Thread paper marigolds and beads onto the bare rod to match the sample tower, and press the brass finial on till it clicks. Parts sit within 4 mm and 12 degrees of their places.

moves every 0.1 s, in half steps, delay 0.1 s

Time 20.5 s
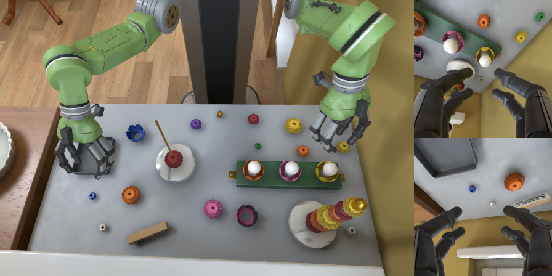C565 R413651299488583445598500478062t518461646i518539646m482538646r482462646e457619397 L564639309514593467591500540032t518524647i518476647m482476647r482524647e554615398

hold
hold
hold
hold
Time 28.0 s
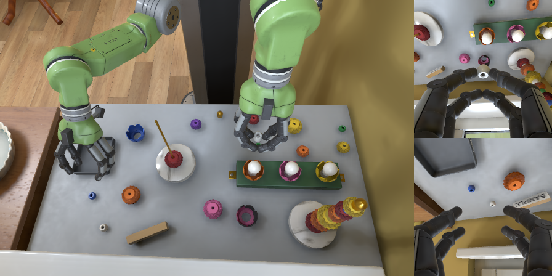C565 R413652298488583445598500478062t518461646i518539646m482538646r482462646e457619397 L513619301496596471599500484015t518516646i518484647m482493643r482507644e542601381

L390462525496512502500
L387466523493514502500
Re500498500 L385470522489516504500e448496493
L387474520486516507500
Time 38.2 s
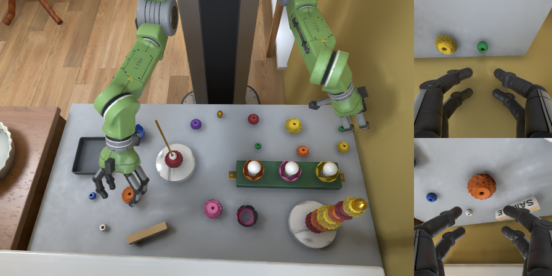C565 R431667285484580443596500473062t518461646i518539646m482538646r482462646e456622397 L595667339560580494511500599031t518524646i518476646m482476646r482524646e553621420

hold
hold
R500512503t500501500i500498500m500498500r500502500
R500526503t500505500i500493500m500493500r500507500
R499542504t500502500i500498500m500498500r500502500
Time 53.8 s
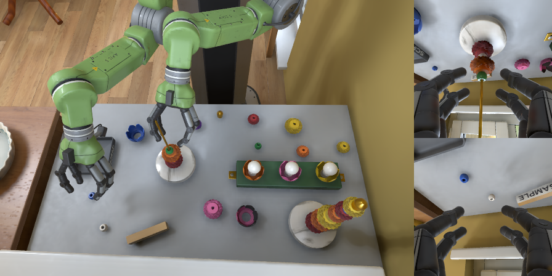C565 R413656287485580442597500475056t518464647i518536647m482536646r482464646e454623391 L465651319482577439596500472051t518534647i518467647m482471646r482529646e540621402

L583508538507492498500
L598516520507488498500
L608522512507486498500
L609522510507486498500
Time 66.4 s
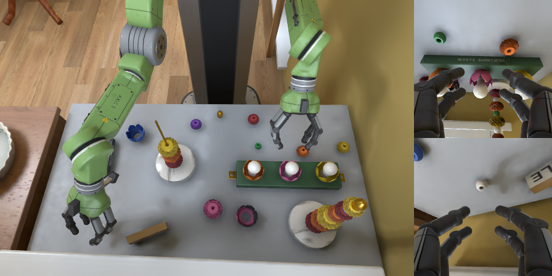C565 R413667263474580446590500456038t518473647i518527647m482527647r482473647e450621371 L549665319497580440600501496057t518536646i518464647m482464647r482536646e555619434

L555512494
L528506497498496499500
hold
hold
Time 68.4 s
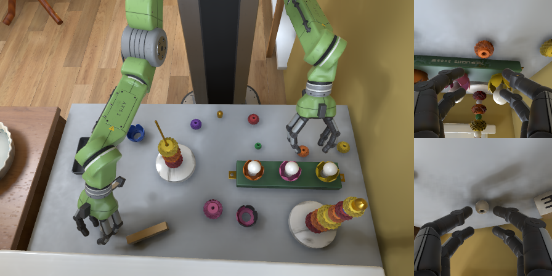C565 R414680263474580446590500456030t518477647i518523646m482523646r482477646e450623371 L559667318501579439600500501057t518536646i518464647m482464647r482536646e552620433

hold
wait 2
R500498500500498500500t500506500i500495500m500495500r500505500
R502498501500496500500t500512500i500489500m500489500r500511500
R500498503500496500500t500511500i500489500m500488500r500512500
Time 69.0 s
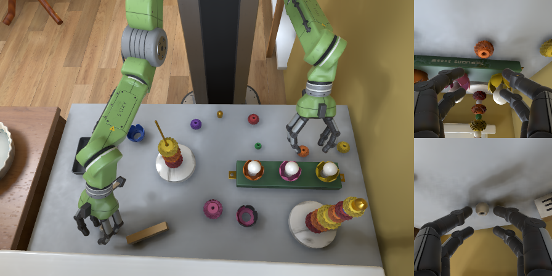C565 R414680263474580446590500457029t518478647i518523646m482523647r482477647e450623371 L559667318501579439600500501057t518536646i518464647m482464647r482536646e552620433

Rt500503499i500496499m500495499r500505499
R500500503500498500500t500504497i500492496m500494497r500506497
R500496500500496500500t500505496i500490495m500495496r500505496
R500480500t500509497i500489496m500493497r500507497
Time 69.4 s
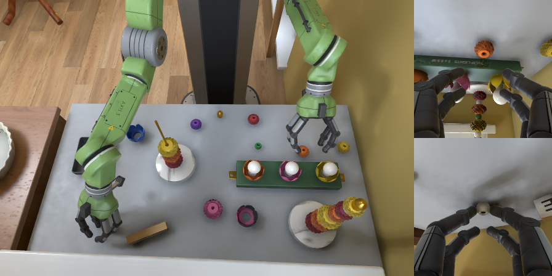C565 R414680263475580445591500458017t518484647i518517647m482512645r482488645e450623372 L559667318501579439600500501057t518536646i518464647m482464647r482536646e552620433

R502460501i500490497m500496499r500504499
R505434507500502500500t500508498
R511414512i500489497
R523404522500504500500
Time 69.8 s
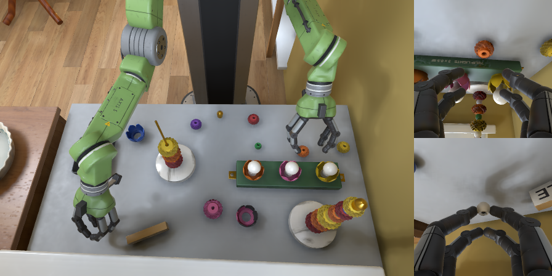C565 R414673264476580445591500459016t518485646i518517646m482507643r482493643e450622372 L559667318501579439600500501057t518536646i518464647m482464647r482536646e552620433

R534404534503506500500
R542406540503508500500
R543404542503510500500
R543406542501510498500
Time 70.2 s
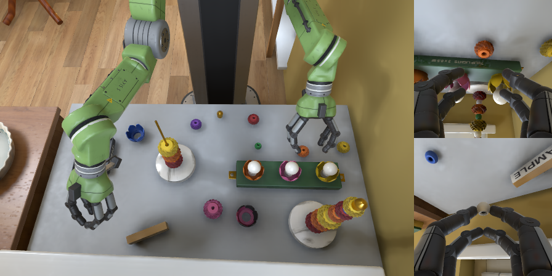C565 R420653270473580446590500456016t518485647i518517647m482507643r482493643e452621376 L559667318501579439600500501057t518536646i518464647m482464647r482536646e552620433

R542406540503508497500
R542408540504508498500
R543406542504508498500
R548410545503508500500
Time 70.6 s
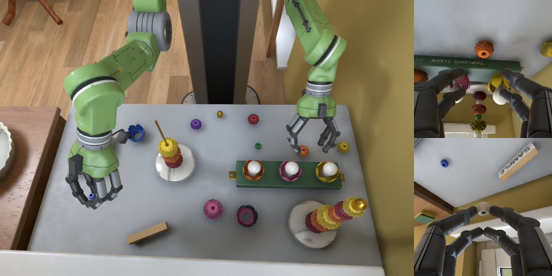C565 R428634278471581449587500451016t518485647i518517647m482507643r482493643e454617379 L559667318501579439600500501057t518536646i518464647m482464647r482536646e552620433

R551414548 L500500503
R556422555
R562430560
R570446566500496500500
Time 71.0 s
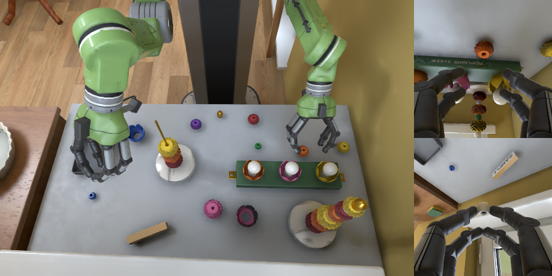C565 R439617288469581450585500448016t518485646i518517647m482507643r482493643e456612380 L559668318501579439600500501057t518536646i518464647m482464647r482536646e552620433

R574458570500490500500
R575472573499488502500
R570480569499488502500
R556488555500490500500
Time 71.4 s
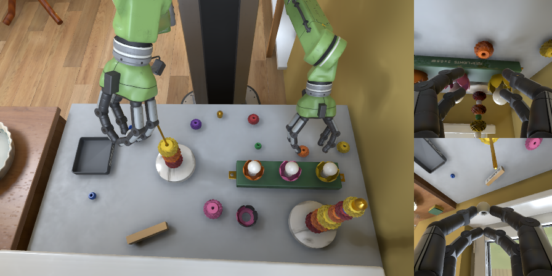C565 R453608301472580448588500452016t518485646i518517647m482507643r482493643e457609390 L559668318501579439600500501057t518536646i518464647m482464647r482536646e552620433

R539490538500492500500
R520496520
hold
Ri500488496
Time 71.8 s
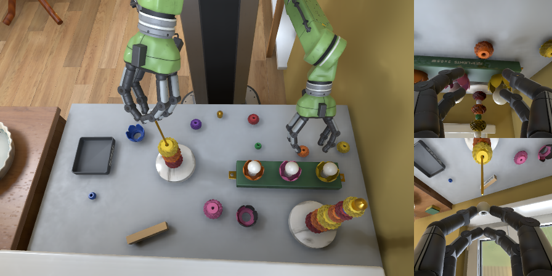C565 R462605310474580445591500457016t518485646i518517647m482507643r482493643e456608396 L559667318501579439600500501057t518536646i518464647m482464647r482536646e552620433

hold
R500502503 Lt500497500i500503500m500503500r500497500
R499514502 Lt500495500i500505500m500505500r500495500
R496526502 Lt500495500i500505500m500505500
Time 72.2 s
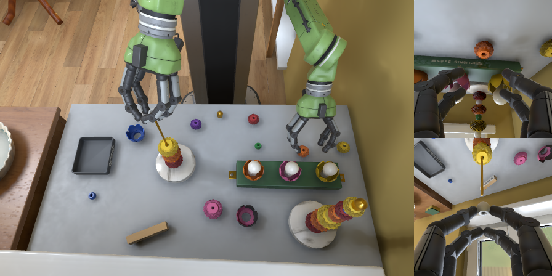C565 R462606310474580446590501457016t518485647i518517647m482507643r482493643e456608396 L559668318501579439600500501056t518536647i518464647m482464647r482536646e552620433

R497530500 Lt500495500i500505500m500505500r500495500
R497532500498500499500 Li500505499m500505499r500495499
R499542502 Li500502500m500502500r500498500
R499556502 L500502500t500497499i500504499m500504499r500496499
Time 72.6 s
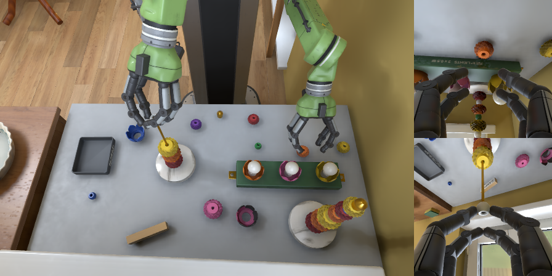C565 R462611310474580446591501458016t518485647i518517647m482507643r482493643e455612398 L559668318501579439600500501045t518530647i518469647m482470647r482530647e552620433

R502570501 L500512500501502498500t500499500i500500501m500499500r500500501
R500580503 L500524500t500501500i500499500m500499500
R499584502 L500540500500504500500
R499582502 L500550500500504500500t500501500r500501500
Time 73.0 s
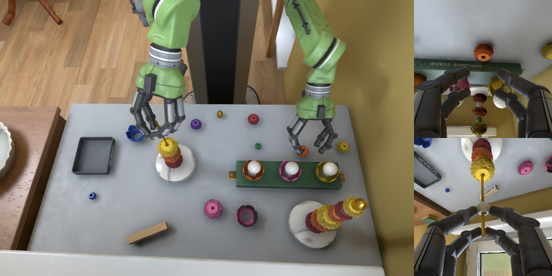C565 R461626310474580446590500457016t518485647i518517647m482507643r482493643e453618403 L559670318500580440600500500041t518528646i518472647m482472646r482528647e552620432

R500568500 L502546501
R502552501 L500534500
R500528503 L500518503
R500510503
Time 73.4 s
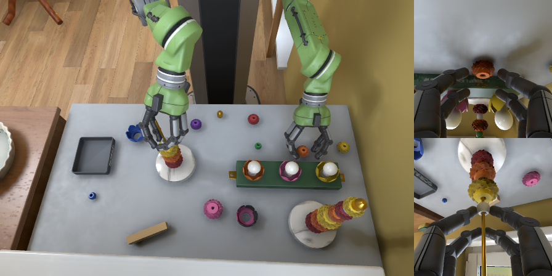C565 R461640310474580446590500457016t518485647i518517647m482507643r482493643e450622408 L559679318499580440600500499042t518529646i518471646m482471646r482529647e551621432

L499500502
hold
Rt500505499i500491497 L500500500t500498500i500502500m500502500r500497500
R499500502500498500500t500502500i500497499 Lt500492500i500508500m500508500r500491500
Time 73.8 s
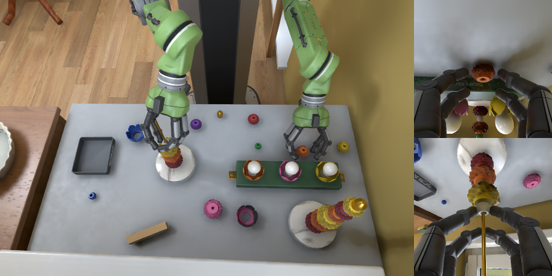C565 R461641310474580445591500458016t518485647i518517647m482507643r482493643e450622409 L559680318499580440600500499042t518529646i518471646m482471646r482529647e551622432

R500500500500496500500t500499500i500501500m500501500r500499500 Lt500489500i500511500m500511500r500488500
R502498501500496500500i500502500m500502500r500498500 Lt500489500i500511500m500511500r500488500
R502498501500496500500t500498499i500502500m500503500r500497500 Lt500500499i500502500m500501500r500498499
Rt500498499i500502499m500503500r500497500 Lt500497498i500507497m500503498r500496497
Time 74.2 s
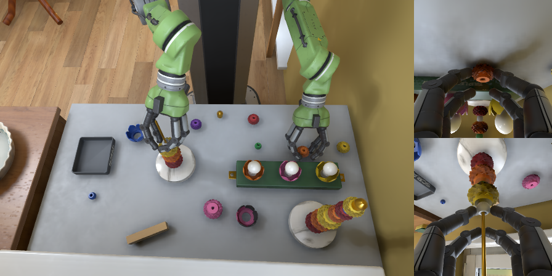C565 R462641310476580445591500460019t518484647i518519647m482508643r482492643e450622410 L559680318499580440600500499028t518521647i518477647m482482646r482517647e551622432

R500500503500498500500t500495500i500505500m500508501r500492501 Lt500493497i500512495m500507497r500493496
R507496519500498500500t500491500i500509500m500514502r500486502e490490515 L498500499502502501500t500491497m500508496r500492496
R518494538t500492500i500506500m500514502r500486502e478482526 L498500499502504501500t500489497i500512497m500508498r500492498e498504496
R530490564m500510502r500490502e462480530 L498498499500504500500i500512497e498506499
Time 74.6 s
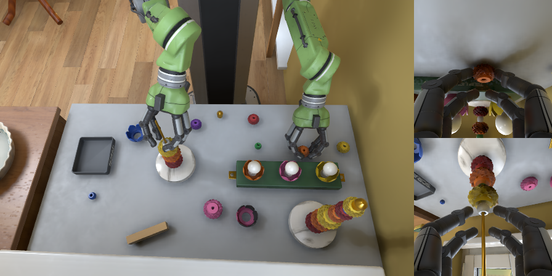C565 R463641312476580445592500461033t518476647i518525647m482519645r482481645e449621411 L559680318498580440600500498027t518522646i518479646m482488643r482510643e551621431

R539486575 Le499506502
R543480554500498500500m500503501r500497501 L500498500500504500500i500514496m500501500r500499500
R547476519500494500500 L500496500
R556468474497490500500 L502482501500502500500
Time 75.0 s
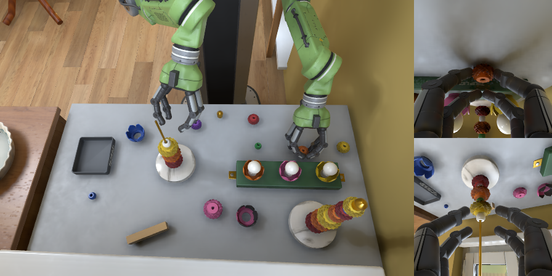C565 R470638324477580444593500462037t518473646i518527647m482526646r482474646e441618415 L559680318497580440600500495027t518521646i518478646m482491643r482507642e551622431

R563462438497488500500 L498460499
R559454417499488502500 L488432498500502500500
R549446408503490500500 L471414497
R521442406508494496500 L444412498503506500500
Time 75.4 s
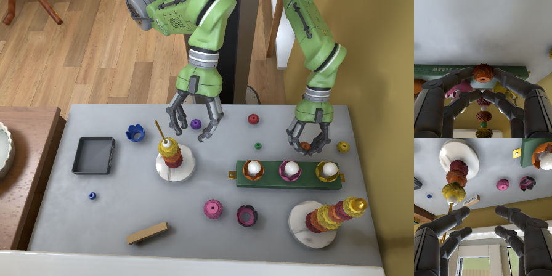C565 R483630311481579441595501469037t518473646i518527647m482527647r482473647e450619402 L557670317496580440600500494027t518521646i518478646m482491643r482507642e551621431

R487442406516500493500 L422420497504508501500
R447458414521496491500 L409424497504510501500
R418478424522492492500 L406424494503510500500
R400502445524490494500 L404424496503510500500
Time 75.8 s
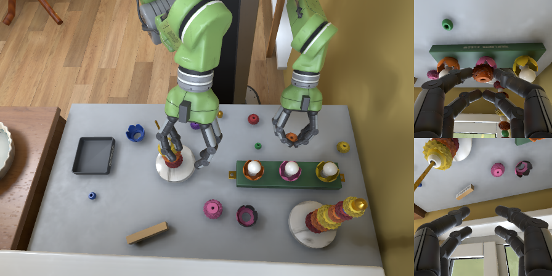C565 R478620292486586451596500472037t518473646i518527647m482527647r482473647e463613382 L542653317494581442599500489027t518521646i518478646m482491643r482507642e555619428

R394516471524492494500 L406426497504508501500
R396522515522504492500 L406426497504508501500
R404524550522518492500 L406424497506510499500
R414536569521524494500 L408422498506510499500
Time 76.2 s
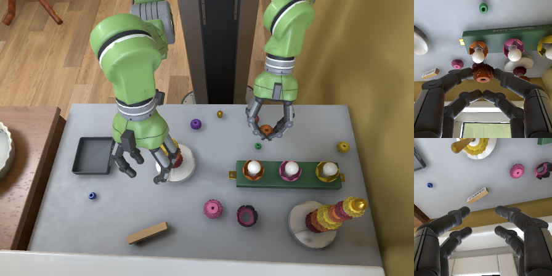C565 R457624289491594466596499473037t518473646i518527647m482527647r482473647e458608373 L523639315491583445599500484027t518521646i518478646m482491643r482507642e556617418

R421552572518522494500 L408424498504510501500
R427566569517518496500 L409426497504510501500e454474430
R428574565517516496500 L409426497503510500500e447468432
R432576560515514494500 L406428494503510500500e440464437
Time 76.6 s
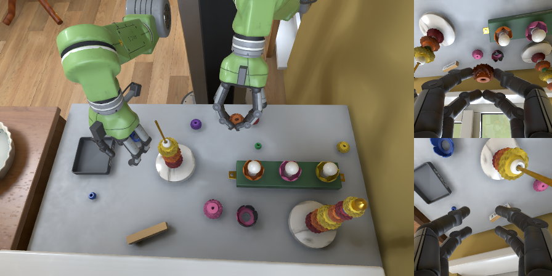C565 R441635303492598480592499460037t518473646i518527647m482527647r482473647e455610382 L504623314488584448597500477027t518521646i518478646m482491643r482507642e548612403

R431578560512512495500 L403432494502512501500
R432580560511510496500 L400440495499514502500
R434580557507506498500 L399450493496516502500
R443574549503498500500 L396464491493520505500
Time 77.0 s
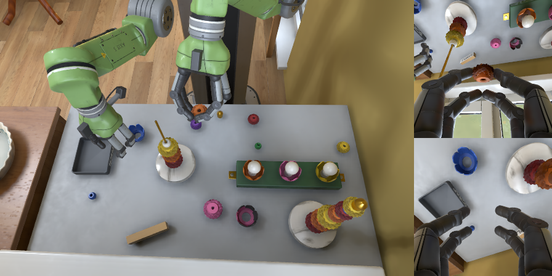C565 R427652315495599489588499453037t518473646i518527647m482527647r482473647e454615390 L483610313484584449595500469027t518521646i518478646m482491643r482507642e536604392

R455564538496490505500 L400478489491522505500
R472548524488482508500 L420488490491520505500
R485534511482478509500 L445492493491514505500
R495520506484480507500 L474496497
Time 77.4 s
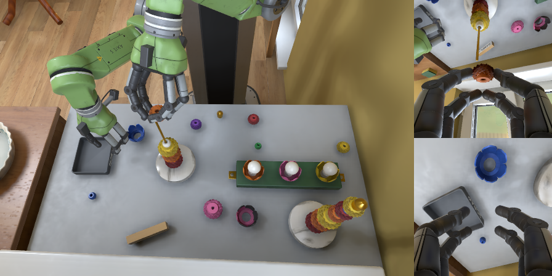C565 R418664322494598484592499461037t518473646i518527647m482527647r482473647e457620397 L464606310475581448590500457027t518521646i518478646m482491643r482507642e526600386

R497512503486484507500
L500500503
hold
hold
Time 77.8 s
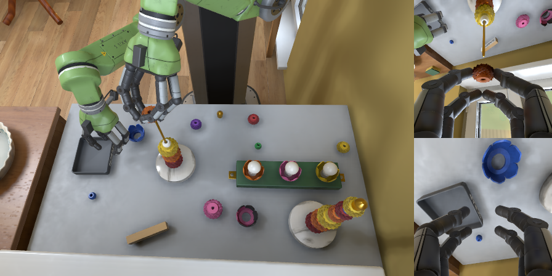C565 R417667322492597476595500469037t518473646i518527647m482527647r482473647e460621402 L461606310473580446589500455027t518521646i518478646m482491643r482507642e525600385

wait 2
R503498503
R505498504 L505498504
R505498504 L505498504
L505498504
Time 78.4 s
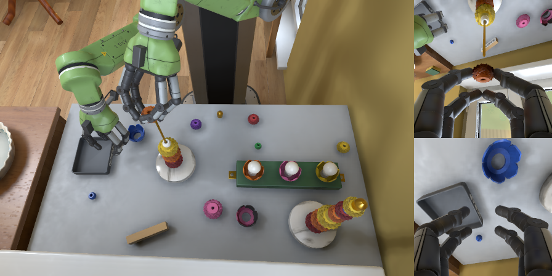C565 R417667322492597476595500469037t518473646i518527647m482527647r482473647e460621402 L461606309473580446589500455027t518521646i518478646m482491643r482507642e525600385

hold
R502498501
hold
L502506504
L505518507
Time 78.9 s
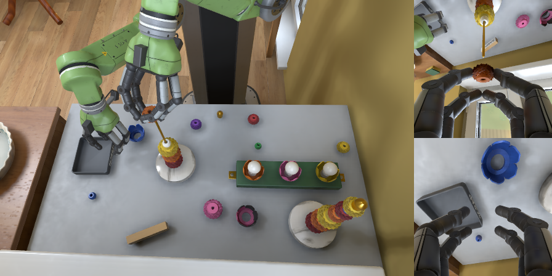C565 R418667322492597476595500469037t518473646i518527647m482527647r482473647e460621402 L462606310473580446589500455027t518521646i518478646m482491643r482507642e525600385

L506528508500502500500
L505528507
L502532504
L500538503
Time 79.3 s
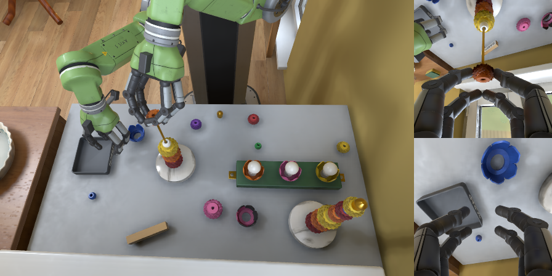C565 R418667322492597476595500469037t518473646i518527647m482527647r482473647e460621402 L462611310473580447589500454027t518521646i518478646m482491643r482507642e527603387

L502550501
L503566503
L503576503
L503578503
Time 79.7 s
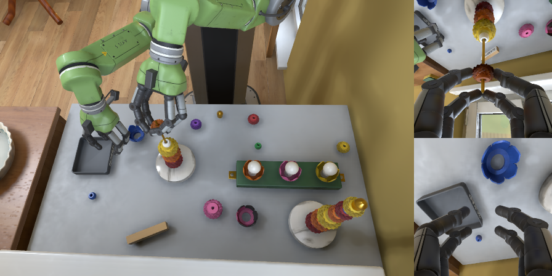C565 R417667322492597476595500469037t518473646i518527647m482527647r482473647e460621402 L462623310473580447589500454027t518521646i518478646m482491643r482507642e529607389

L503568503
L503554503
L502536504
hold
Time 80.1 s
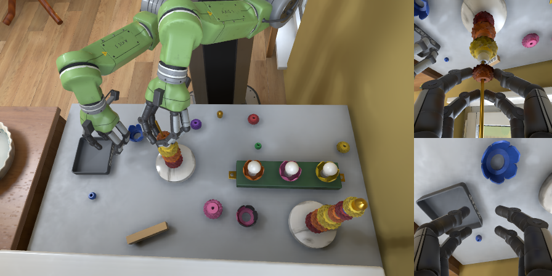C565 R418667322492597476595500469037t518473646i518527647m482527647r482473647e460621402 L462636310473580447589500454027t518521646i518478646m482491643r482507642e533612392

hold
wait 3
L502496501
hold
hold
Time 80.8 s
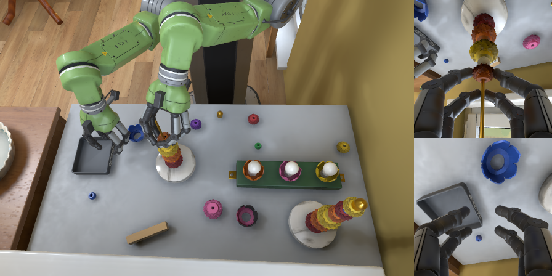C565 R418667322492597476595500469037t518473646i518527647m482527647r482473647e460621402 L462637310473580447589500454027t518521646i518478646m482491643r482507642e533613393

hold
R495498488496502502500 L502498501500498500500t500495499i500507498
R487498468489504504500 L502498501500496500500t500501500i500501500
R475500445482506506500 L500498503500496500500i500499500m500499500r500501500
R465502426477508509500 Lt500501500i500498500m500498500r500502500
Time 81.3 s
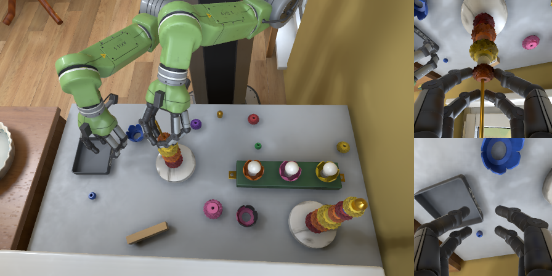C565 R416667317490595472595500467037t518473646i518527647m482527647r482473647e459622401 L462637310474580446590500456029t518523647i518477647m482491643r482507642e533613393

R460500414473510511500 L502500501500498500500t500501499i500498499m500497500r500503500
R459500408473510511500 L505498504500496500500t500503500i500497500m500496501r500504501
R461500410471510512500 L510496516t500507500i500493500m500486502r500515502
R463500417474510512500 L519492534t500505500i500495500m500485503r500516503
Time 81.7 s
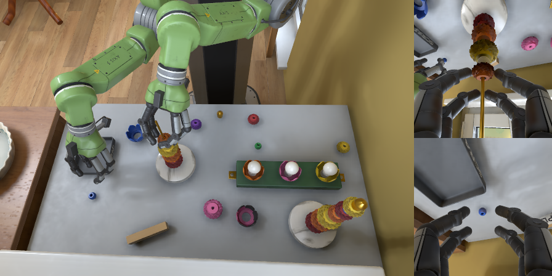C565 R408667301483589458592500462037t518473646i518527647m482527647r482473647e455624394 L462637310475580446591500458033t518524646i518475646m482489643r482510643e533612393

R472500437478508510500 L531490560i500498500m500487503r500514503
R482498456484506507500 L542488574m500492502r500508502
R493498481 L552496569500498500500r500505501
R499496494e500498497 L560510553503494500500e550516540
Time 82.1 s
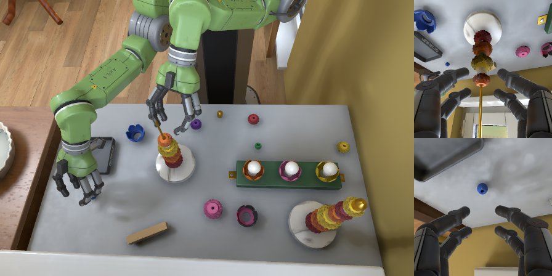C565 R401668286474581447590500456037t518473646i518527647m482527647r482473647e452625388 L469635322475580446591500458042t518529646i518471646m482473647r482527646e539614400

R502498501499500502500e500496503 L573532528507490498500
Re500496503 L586546504508486496500
L590556492508484496500
L591558490508484496500
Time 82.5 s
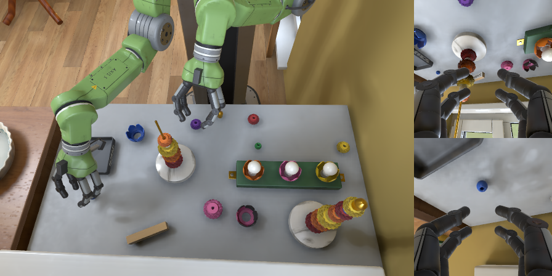C565 R401667286474580446590500456037t518473646i518527647m482527647r482473647e452625388 L482641327479582447593501464042t518529646i518471646m482472647r482528646e550617408

L594556490508484496500
L593556492507482495500
L593556492505482497500
L593556492507484498500
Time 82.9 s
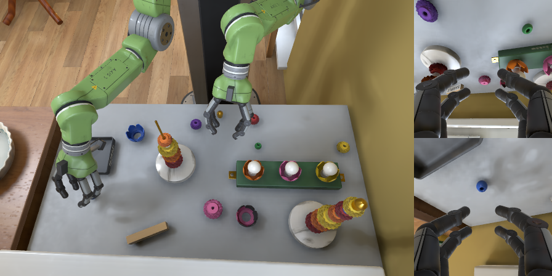C565 R401667286474580446590500456037t518473646i518527647m482527647r482473647e452625388 L503654325487586450597500476042t518529646i518471646m482472647r482529646e556618415

L590554492507484498500
L583550491507484498500
L565540494504488498500
L545526496504492498500
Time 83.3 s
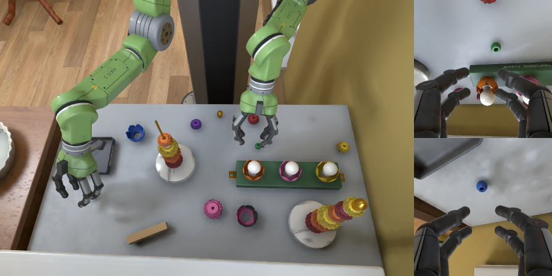C565 R401667286474580446590500456037t518473646i518527647m482527647r482473647e452625388 L521665323493589454599501487042t518529646i518471646m482472647r482529646e558619421

L523514501
L509504502
hold
hold
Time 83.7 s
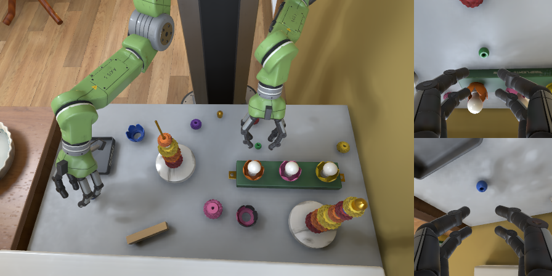C565 R401667286474580446590500456037t518473646i518527647m482527647r482473647e452625388 L526668322494589455599501489042t518529646i518471646m482472647r482529646e558619422

hold
hold
R499498502
R497500500 L499500502
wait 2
L502500501
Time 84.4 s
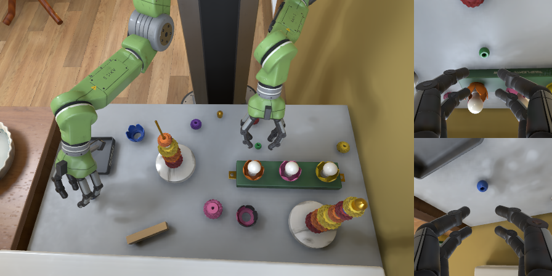C565 R401668285474580446590500456037t518473646i518527647m482527647r482473647e452625387 L525668322495589455599500489042t518529646i518471646m482472647r482529646e558619422

hold
L502506501t500496500i500505500m500504500r500496500
L502518501
L502532501t500496500r500496500
L502544501t500497500i500505499m500506499r500495499
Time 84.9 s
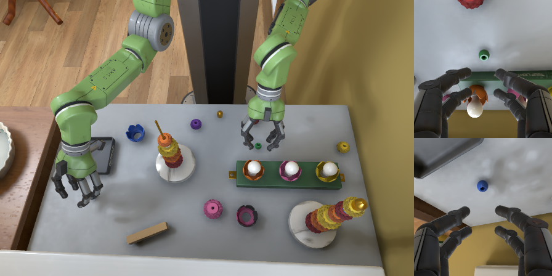C565 R401668285474580446590500456037t518473646i518527647m482527647r482473647e452625387 L525670322495589455599500489036t518526646i518474646m482474647r482526646e558619422

L502548501t500499500i500501500m500501500r500499500
L502542501t500498499i500504499m500504499r500496499
L502526501t500500501i500499501m500498501r500501501
L502510501t500500501
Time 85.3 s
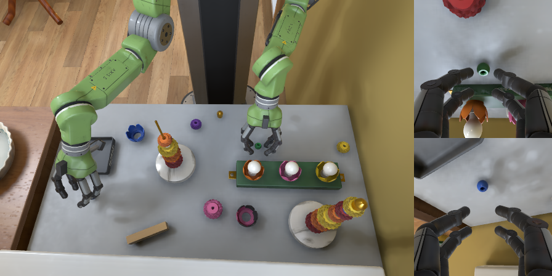C565 R401668285474580446590500456037t518473646i518527647m482527647r482473647e452625387 L526680322495589455599500489029t518523646i518478646m482478646r482522646e558621422

L500502503
Li500499500m500499500
hold
Lt500493500i500506500m500507500r500494500
L502498501498502499500t500488500i500512500m500513500r500488500
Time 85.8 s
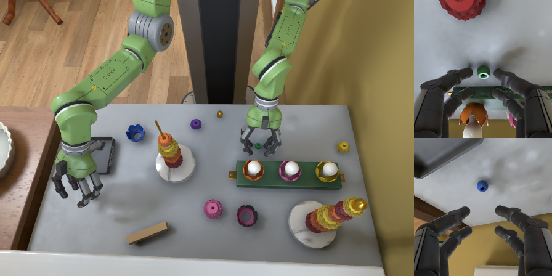C565 R401668285474580446590500456037t518473646i518527647m482527647r482473647e452625387 L526681322495589455599500489031t518523647i518477647m482476647r482523647e558621422

L502498501498504499500t500498499i500503499m500503499r500497499
Lt500494498i500508497m500508497r500492497
L500500503500502500500t500492497i500511496m500509496r500491496
L499500502500504500500i500510497
